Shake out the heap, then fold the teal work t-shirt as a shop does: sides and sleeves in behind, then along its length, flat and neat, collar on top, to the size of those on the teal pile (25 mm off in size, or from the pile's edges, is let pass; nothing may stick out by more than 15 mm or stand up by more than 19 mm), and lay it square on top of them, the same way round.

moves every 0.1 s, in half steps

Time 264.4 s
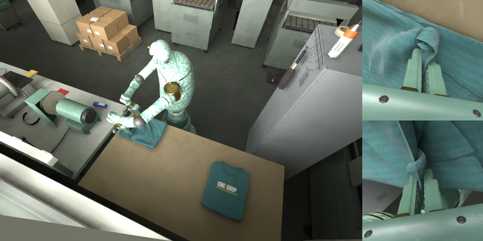C554 R416810482550584479422554532007e406770564 L400810437550584479422554532005e434738419

R502500500500500500500 L502500498
hold
hold
hold
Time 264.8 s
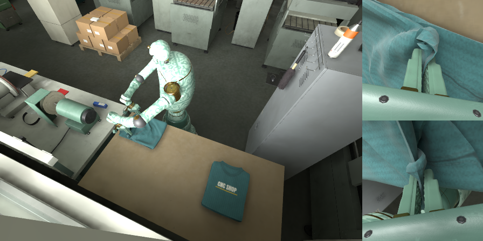C554 R416810482550584479422554532007e406770564 L400811436550584479422554532005e434738418

R500500500 L500500500
R498502502 L496502501
R495504505498500498500 L493504503498500498500
R492506507499500496500 L489504504499500496500
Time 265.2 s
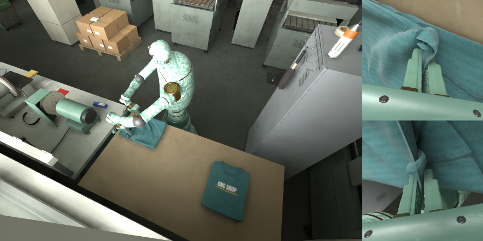C554 R415811483551583479423556531007e406770564 L399811437551583479423556532005e433739420

R491506504499500496500 L487506503499500496500
R491506504 L489506504
R492506507498500498500 L489506504498500498500
R492506507498500498500 L489506502497500497500
